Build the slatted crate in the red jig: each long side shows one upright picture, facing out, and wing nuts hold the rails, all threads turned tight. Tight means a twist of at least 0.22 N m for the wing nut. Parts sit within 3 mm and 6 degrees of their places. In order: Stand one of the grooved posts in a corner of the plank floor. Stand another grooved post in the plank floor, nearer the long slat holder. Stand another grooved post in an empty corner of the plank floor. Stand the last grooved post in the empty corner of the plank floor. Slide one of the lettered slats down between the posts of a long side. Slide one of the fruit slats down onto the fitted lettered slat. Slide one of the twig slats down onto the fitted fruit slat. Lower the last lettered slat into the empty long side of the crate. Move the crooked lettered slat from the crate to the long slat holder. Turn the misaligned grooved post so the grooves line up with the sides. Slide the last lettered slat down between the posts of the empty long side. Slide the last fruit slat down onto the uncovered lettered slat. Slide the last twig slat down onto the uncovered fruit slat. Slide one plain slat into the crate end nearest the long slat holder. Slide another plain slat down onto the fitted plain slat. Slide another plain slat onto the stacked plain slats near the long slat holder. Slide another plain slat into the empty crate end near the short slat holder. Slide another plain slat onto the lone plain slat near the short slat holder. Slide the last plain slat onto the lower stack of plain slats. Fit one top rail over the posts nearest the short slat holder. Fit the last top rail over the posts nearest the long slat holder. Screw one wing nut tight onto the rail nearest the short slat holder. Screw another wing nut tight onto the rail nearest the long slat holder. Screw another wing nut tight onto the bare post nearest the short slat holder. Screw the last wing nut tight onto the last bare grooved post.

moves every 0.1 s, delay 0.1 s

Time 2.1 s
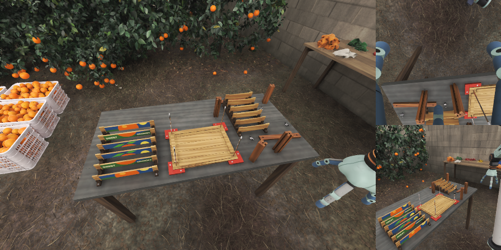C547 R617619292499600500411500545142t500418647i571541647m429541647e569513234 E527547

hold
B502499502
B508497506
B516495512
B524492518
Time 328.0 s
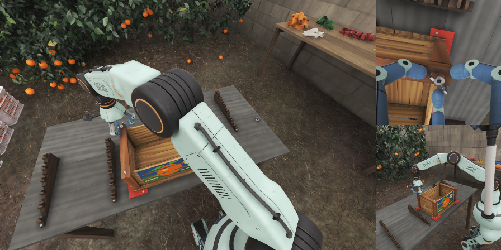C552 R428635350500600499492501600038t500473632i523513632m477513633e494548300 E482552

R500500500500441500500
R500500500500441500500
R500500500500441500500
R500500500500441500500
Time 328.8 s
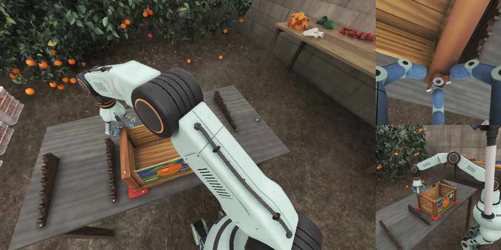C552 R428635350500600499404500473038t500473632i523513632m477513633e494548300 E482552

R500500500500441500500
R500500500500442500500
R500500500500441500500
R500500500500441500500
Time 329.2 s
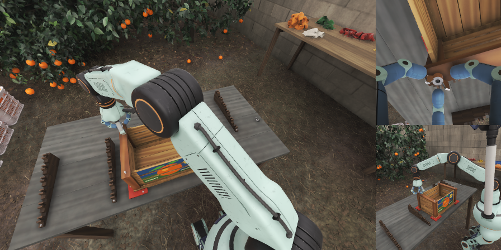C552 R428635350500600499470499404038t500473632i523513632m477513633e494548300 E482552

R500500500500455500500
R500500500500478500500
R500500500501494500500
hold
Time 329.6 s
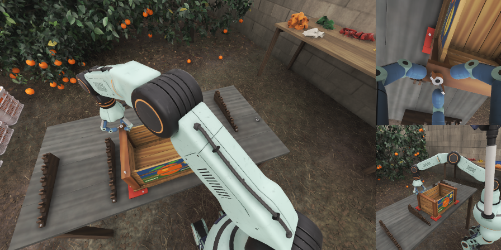C552 R428635350500600499512499401038t500473632i523513632m477513633e494548300 E482552

hold
Rt500505500i496498500m505498500
R499500500499500500500
Ri496498500m505498500
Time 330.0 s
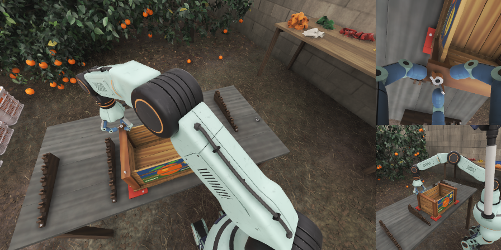C552 R428635350500600499512499401032t500477632i521512632m479512633e494548300 E482552

Rt500503500i496498500m505497499
Ri496498500m505497499
Rt500503500i496498500m504497500
Rt500503500i496497500m504497500
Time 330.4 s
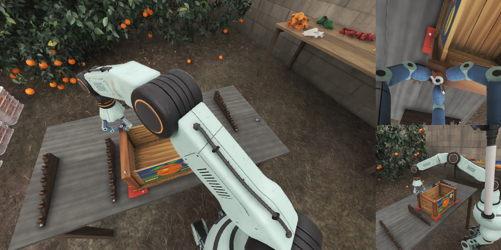C552 R428635350500600499512499401024t500479632i517510632m484509632e494548301 E482552

R500500501500503500500t500504500i496497500m499500500
R500500501500522500500t500504500i496497500m499501500
R500500500500543500500t500504500i496498500
R501500499500552500500t500504500i499500500
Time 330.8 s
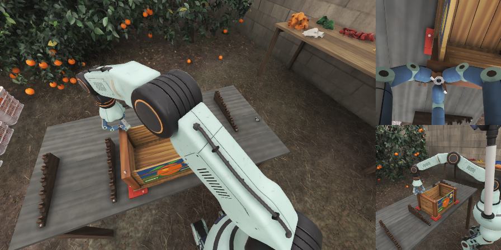C552 R427635350500600499489499401017t500483633i513507633m484509633e494549301 E482552

R501500499500554500500t500505500
R500501499500555500500t500505499
R500501499500555499500t500506499
R499500499500554499500t500506499
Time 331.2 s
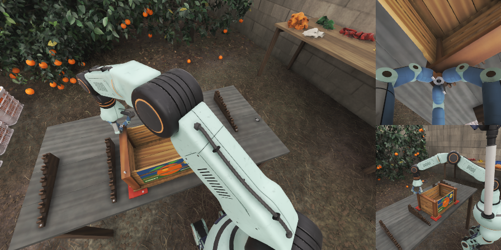C552 R428635350500600499415500447016t500486634i513508633m484509633e494548300 E482552

R499500499500555500500t500504497i495496497m505497497
R499501499500555500500t500511491i485491488m515491489
R499501499500554500500t500517484i477486478m522487480
R499500500500554500500t500519484i476486476m522489481
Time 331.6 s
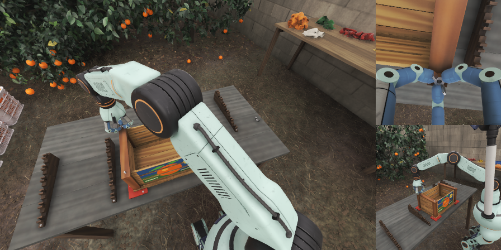C552 R428635350501600499401501517010t500488632i512507632m487505630e494548300 E482552

R499499500500554500500t500518485m521491483
R499499500500555500500
R499499500500554500500
R499499500500554500500
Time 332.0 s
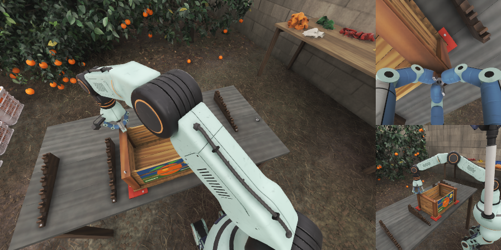C552 R428635350501600499444501583010t500489632i511507632m487505630e494549301 E482552

R499499501500555500500
R500499501500555500500
R500499501500555500500m522492483
R500499501500554500500
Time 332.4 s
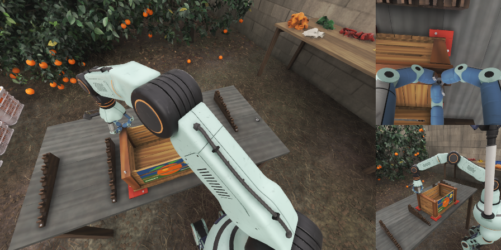C552 R428635350500600499532501595009t500489632i511507632m487505630e494548301 E482552

R500499500500554500500
R501499500500555500500
R501499500500554500500
R501499500500555500500
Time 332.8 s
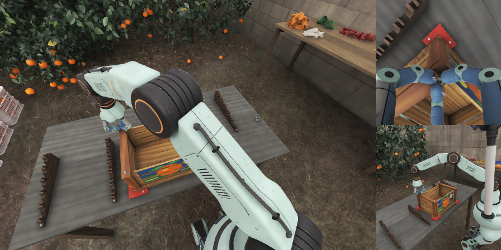C552 R428635350500600499591500541009t500489632i511507632m487505630e494548300 E482552

R501499500500554500500
R501499500500554500500i477485476m522493483
R501499500500551500500
R501499499500532500500
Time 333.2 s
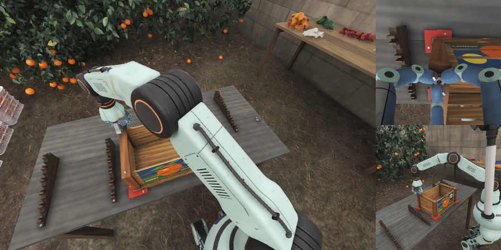C552 R428635350500600499596499473009t500489632i512507632m488505630e494548300 E482552

hold
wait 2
Rt500510493i486491489m512496492
R501499499500500500500t500501500i499500500m501500500
Rt500498500i502501500m498501500
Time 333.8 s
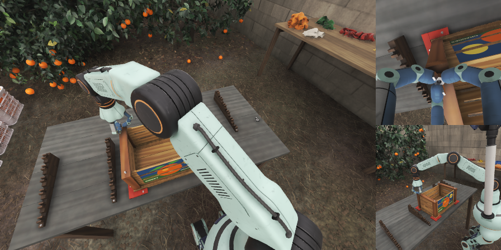C552 R428635350501600500589499455009t500489632i512507632m488505630e494549300 E482552

Rt500496500i504502500m496502500
Rt500488499i509505499m490506500
R500500500500496500500t500484500i512507499m487509501
R500500500500477500500t500487500i508505500m492507502
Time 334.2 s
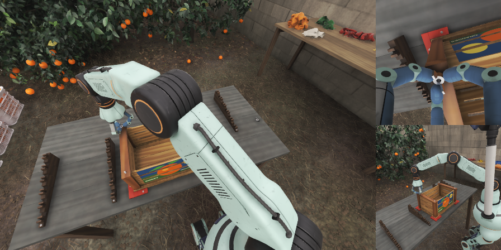C552 R428635350501600500589499455018t500484633i515509632m484507631e494548300 E482552

R500501500499457500500t500495500m497503502
R500500500499448500500t500501500
R500500500500445500500
R500500500500445501500m501500500
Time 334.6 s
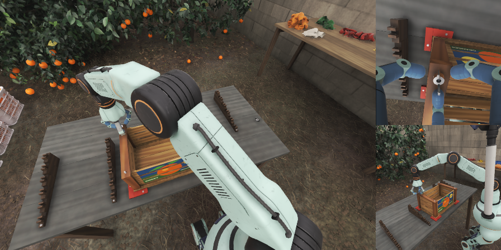C552 R428635350501600499600499506039t500472633i523513632m476513633e494549301 E482552

R500500500500445501500
R500500500500445500500
R500500500500446500500
R500500500500446500500
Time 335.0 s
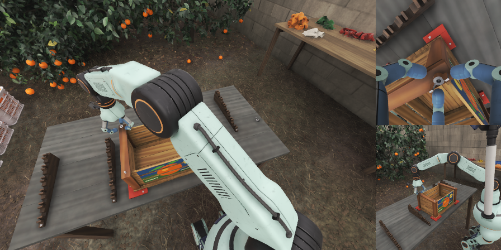C552 R428635350500600499564500577037t500473633i523513632m477513633e494548300 E482552

R500500500500446500500
R500500500500446500500
R500500500500446500500
R500500500500445500500
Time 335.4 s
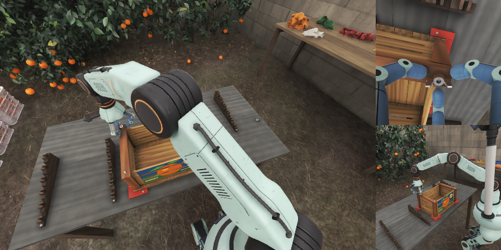C552 R428635350500600499478501597037t500473633i523513632m477513633e494548300 E482552

R500500500500446500500
R500500500500446500500
R500500500500445500500
R500500500500446500500
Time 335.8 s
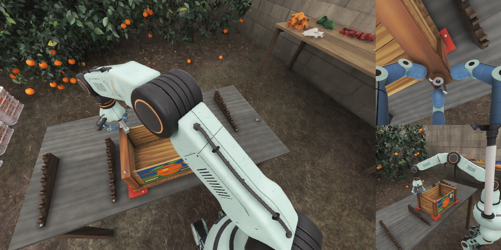C552 R428635350500600499419501559037t500473633i523513632m477513633e494548300 E482552

R500500500500445500500
R500500500500446500500
R500500500500446500500
R500500500500446500500
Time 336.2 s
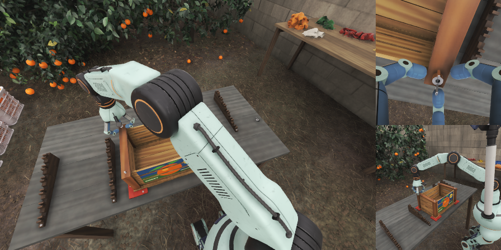C552 R428635350500600499404500471037t500473633i523513632m477513633e494548300 E482552

R500500500500446500500
R500500500500445500500
R500500500500445500500
R500500500500446500500
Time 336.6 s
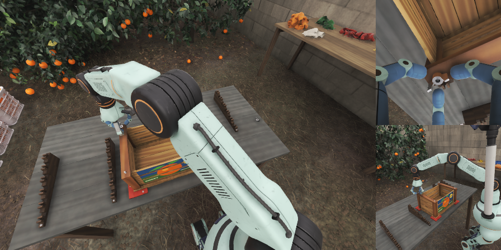C552 R428635350500600499446499416037t500473633i523513632m477513633e494549301 E482552

R500500500500449500500
R500500500500468500500
hold
R500500500501498501500
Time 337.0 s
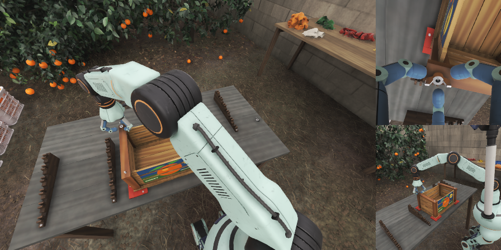C552 R428635350501600499512499401037t500473633i523513632m477513633e494549301 E482552

hold
R500500500500500500500
hold
hold
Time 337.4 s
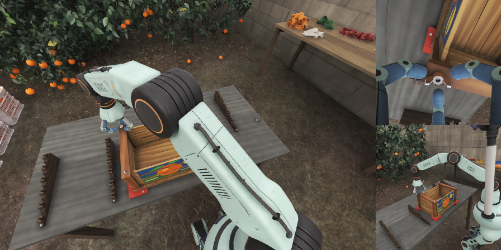C552 R427635350500600499513499401037t500473633i523513632m477513633e494548300 E482552

R501500500500505500500t500505500i496498501m504497500
R501500500500509500500
R500500501500510500500i496498500m504497500
R500500500500509500500t500503500i495497500m505498500
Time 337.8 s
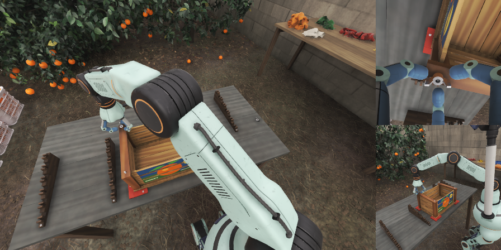C552 R428635350500600499506499400032t500477633i521512633m479512633e494548300 E482552

R500500500t500503500i495497500m505498500
Rt500503500m505498500
Rt500504500i495497500m505497500
R500500500500504500500t500504500i495497500m504497500
